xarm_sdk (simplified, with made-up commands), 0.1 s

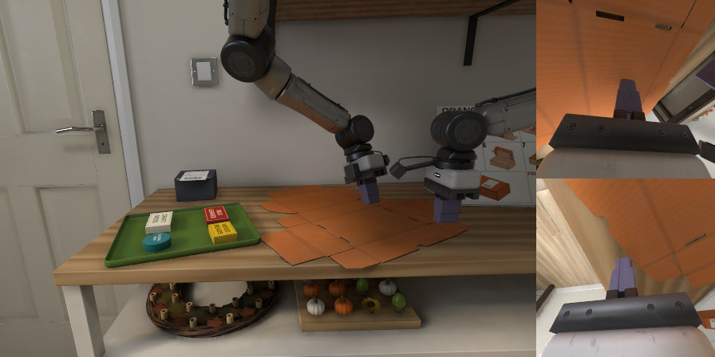R 177 -117 57, 0 0 -100, 100 2 0, 0. L 316 -14 50, -36 -18 -91, -81 -42 40, 0. Base. Camera -381 241 288, 97 0 -25, -1 -100 -3
right.set_servo_cartesian([177.4, -117.2, 56.8, 179.9, -0.1, 90.9])
right.set_gripper_position(0)
left.set_servo_cartesian([316.0, -14.4, 50.3, 156.2, 0.3, -62.5])
left.set_gripper_position(0)
base.move(0.0, 0.0, 0.0)

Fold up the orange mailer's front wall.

right.set_servo_cartesian([155.9, -116.0, 39.8, 179.9, -0.1, 104.9])
right.set_gripper_position(4)
left.set_servo_cartesian([318.3, -24.1, 43.2, 155.4, -0.1, -62.7])
